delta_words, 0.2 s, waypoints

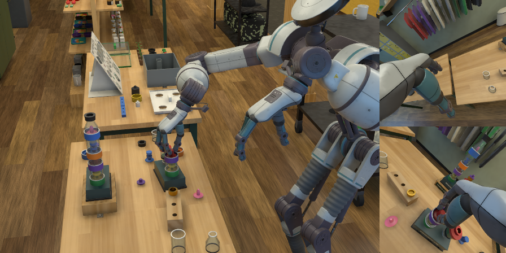R -87 951 1678, -1 100 0, -88 -1 -48, 13, tips 22 38 153, 34 70 155, 9 72 154. L 188 621 1106, -1 100 -1, 90 1 43, 119, tips 22 14 152, 30 -130 154, 6 -130 154. Base. Camera 1123, 0 45 89, 100 1 0

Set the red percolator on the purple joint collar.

R down 4 close 13t501506498i499497499m500497499 L right 0 B500500500
